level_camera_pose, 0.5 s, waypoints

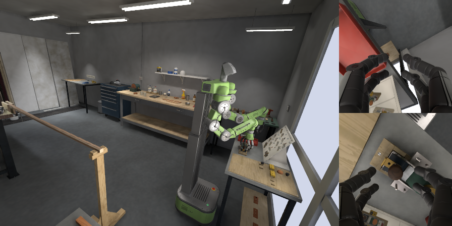R 801 707 1273, 0 100 0, -11 0 99, 70, tips 19 -43 146, 18 43 146, -18 42 147, -18 -43 147. L 1081 669 1581, 0 100 0, 89 0 46, 26, tips 18 21 146, 18 -21 147, -18 -21 147, -18 21 147. Base. Camera 766, 3 32 95, 100 -8 0
R700677568500600500489500599070t500500500i500500500m500500500r500500500 L770667645500600500589500546026t500500500i500500500m500500500r500500500 B500500500

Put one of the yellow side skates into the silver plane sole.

R701672567500600500489500599071 L770667645500600500588500547026t500500501
